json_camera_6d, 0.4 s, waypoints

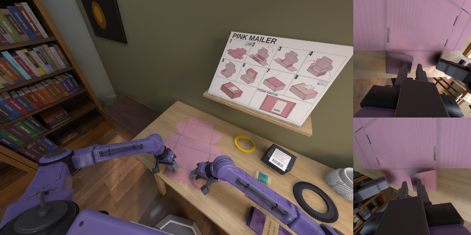R 95 300 627, -44 50 75, 82 56 11, 25. L -14 272 655, 44 74 51, 82 -11 -56, 25. Base. Camera 706, 0 -70 -71
{"right": {"position": [0.095, 0.300, 0.627], "rotation": [0.361, -0.664, 0.655, 0.821, 0.559, 0.115], "gripper": 0.025}, "left": {"position": [-0.014, 0.272, 0.655], "rotation": [0.361, -0.665, 0.654, 0.821, -0.106, -0.561], "gripper": 0.025}, "base": [0.000, 0.000, 0.000]}

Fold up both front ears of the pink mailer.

{"right": {"position": [0.088, 0.316, 0.647], "rotation": [0.360, -0.665, 0.655, 0.822, 0.557, 0.114], "gripper": 0.025}, "left": {"position": [-0.007, 0.291, 0.671], "rotation": [0.360, -0.667, 0.653, 0.822, -0.103, -0.559], "gripper": 0.025}, "base": [0.000, 0.000, -0.001]}
